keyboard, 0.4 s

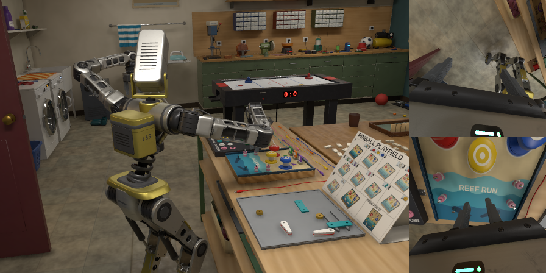R 230 627 1659, 0 100 1, 45 0 -89, 35. L -414 389 1955, 0 100 0, 76 0 -66, 110. Base. Camera 748, -1 32 95, 100 3 0

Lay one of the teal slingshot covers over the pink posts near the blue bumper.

R> d31 f10 s90 q15 z5
